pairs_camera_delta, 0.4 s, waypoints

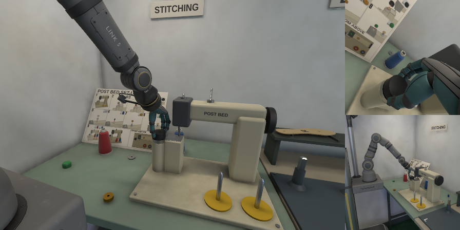R -46 59 552, 0 96 27, 57 -22 79, 41, tips 13 9 105, 20 63 105, 6 63 105. Base. Camera 367, 2 -96 -27

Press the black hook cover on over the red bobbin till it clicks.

position x=-1 y=+5 z=+1 grip=-15 thumb thumb_x=+2 thumb_y=+23 thumb_z=-4 index index_x=-1 index_y=-11 index_z=-2 middle middle_x=-1 middle_y=-11 middle_z=-3 | base forward=+0 left=+0 turn_left=+0.0
